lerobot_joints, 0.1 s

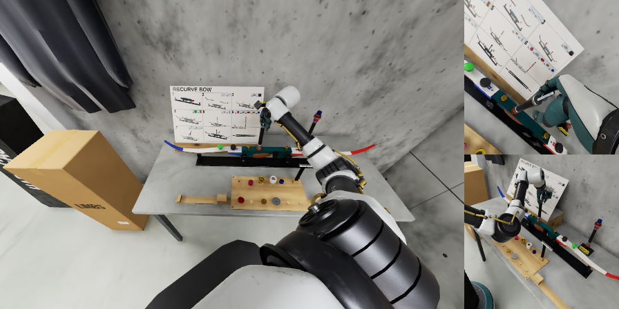R joints 17 56 96 39 -78 29, 486 -545 286, 0 0 -100, 91 -42 0, 31, tips 15 25 124, 24 72 126, 6 70 126, -10 40 66, -21 39 59. Torso joints 442. Base. Head -34 47. Camera 58 -51 756, 56 -38 -73, -57 -82 0
{"j1.pos": 16.9, "j2.pos": 55.5, "j3.pos": 96.1, "j4.pos": 39.3, "j5.pos": -77.5, "j6.pos": 28.7, "grip.pos": 32, "thumb_x.pos": 15.2, "thumb_y.pos": 25.3, "thumb_z.pos": 124.5, "index_x.pos": 24.3, "index_y.pos": 72.2, "index_z.pos": 126.2, "middle_x.pos": 6.3, "middle_y.pos": 70.1, "middle_z.pos": 125.8, "ring_x.pos": -9.7, "ring_y.pos": 39.8, "ring_z.pos": 65.9, "little_x.pos": -20.9, "little_y.pos": 39.1, "little_z.pos": 59.3, "t1.pos": 441.8, "forward.pos": 0.0, "left.pos": 0.0, "turn_left.pos": 0.0, "pan.pos": -34.4, "tilt.pos": 47.0}

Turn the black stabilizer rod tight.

{"j1.pos": 22.8, "j2.pos": 50.9, "j3.pos": 90.9, "j4.pos": 35.9, "j5.pos": -79.4, "j6.pos": 23.7, "grip.pos": 30, "thumb_x.pos": 15.6, "thumb_y.pos": 25.3, "thumb_z.pos": 124.3, "index_x.pos": 23.1, "index_y.pos": 68.2, "index_z.pos": 125.4, "middle_x.pos": 5.7, "middle_y.pos": 67.5, "middle_z.pos": 124.6, "ring_x.pos": -9.8, "ring_y.pos": 40.6, "ring_z.pos": 65.6, "little_x.pos": -20.6, "little_y.pos": 39.1, "little_z.pos": 59.3, "t1.pos": 441.7, "forward.pos": -0.1, "left.pos": 0.0, "turn_left.pos": 0.0, "pan.pos": -34.4, "tilt.pos": 47.0}
